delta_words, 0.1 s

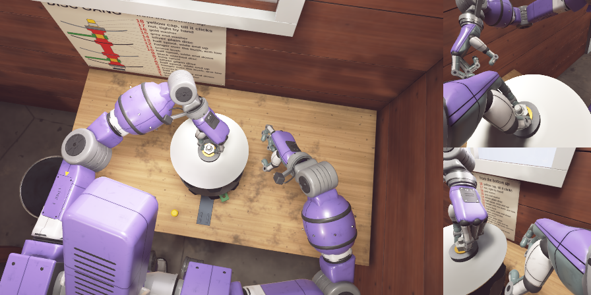R 114 969 248, -46 89 2, -2 -3 100, 31, tips 16 15 107, 16 79 107, 6 44 75, -10 40 66. L -31 1002 266, -11 97 -22, -89 1 47, 12, tips 24 -27 124, 15 -64 125, 7 -45 63, -11 -43 55. Base. Camera 1349, 0 97 26, 100 0 0

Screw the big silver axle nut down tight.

R near 1 open 1t500500500i500500500m500500500r500500500 L left 2 up 2 near 2 cw 1 tipleft 1 open 1t499501500i500498500m500500500r500500500 B500500500
